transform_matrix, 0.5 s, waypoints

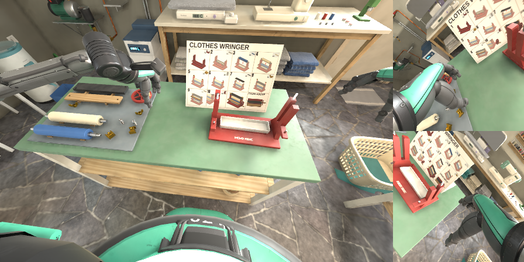R 464 -437 252, 0 1 -100, 93 36 0, 96, tips 15 -12 123, 21 106 124, 4 106 125, -13 107 122, -28 104 102. L 478 205 211, 1 0 -100, -100 3 -1, 60, tips 15 -10 125, 23 -85 126, 6 -85 125, -10 -40 66, -21 -39 59. Base. Head 6 50. Camera 112 8 546, 57 7 -82, 11 -99 -1
right matrix: -0.359 0.934 -0.003 0.464 0.933 0.359 0.014 -0.437 0.015 0.002 -1.000 0.252; gripper: 0.096; thumb: 0.015 -0.012 0.123; index: 0.021 0.106 0.124; middle: 0.004 0.106 0.125; ring: -0.013 0.107 0.122; little: -0.028 0.104 0.102
left matrix: -0.028 -1.000 0.005 0.478 -1.000 0.028 0.002 0.205 -0.002 -0.005 -1.000 0.211; gripper: 0.060; thumb: 0.015 -0.010 0.125; index: 0.023 -0.085 0.126; middle: 0.006 -0.085 0.125; ring: -0.010 -0.040 0.066; little: -0.021 -0.039 0.059
base: 0.000 0.000 0.000
head: 0.106 0.871

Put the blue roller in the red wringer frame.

right matrix: -0.358 0.934 -0.003 0.465 0.933 0.358 0.013 -0.437 0.014 0.002 -1.000 0.252
left matrix: -0.026 -1.000 0.001 0.451 -1.000 0.026 0.003 0.388 -0.003 -0.001 -1.000 0.159; gripper: 0.061; thumb: 0.015 -0.009 0.125; middle: 0.006 -0.085 0.126; ring: -0.010 -0.040 0.065
